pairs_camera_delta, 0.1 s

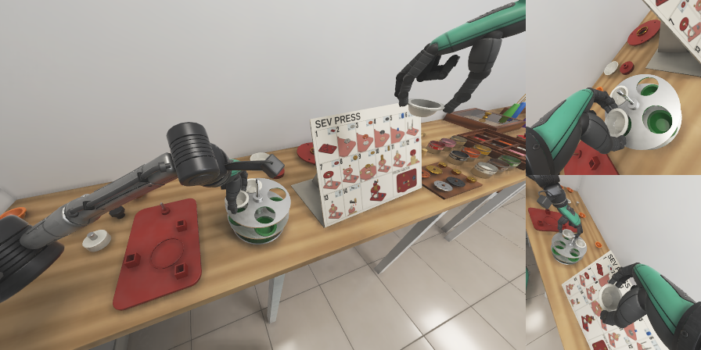R 302 -137 324, 0 76 64, -82 -38 44, 53, tips 15 12 124, 24 79 126, 6 80 125, -10 40 62, -22 40 56. L -62 55 428, 1 76 65, -9 65 -75, 54, tips 14 -11 124, 24 -80 125, 6 -80 125, -10 -40 62, -21 -40 56. Base. Head 0 32. Camera 437, 0 -77 -64

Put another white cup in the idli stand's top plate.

R: position x=+0 y=+0 z=+0 grip=-15 thumb thumb_x=+0 thumb_y=+3 thumb_z=+0 index index_x=+0 index_y=-2 index_z=+0 middle middle_x=+0 middle_y=-1 middle_z=-1 ring ring_x=+0 ring_y=+0 ring_z=+0 little little_x=+0 little_y=+0 little_z=+0 | L: position x=+1 y=+7 z=+6 rotation rx=+0.1 ry=+0.1 rz=-0.1 grip=-15 thumb thumb_x=+1 thumb_y=-3 thumb_z=+0 index index_x=-1 index_y=+1 index_z=+0 middle middle_x=+0 middle_y=+2 middle_z=+0 ring ring_x=+0 ring_y=+0 ring_z=+1 little little_x=+0 little_y=+0 little_z=+0 | base forward=+0 left=+0 turn_left=+0.0
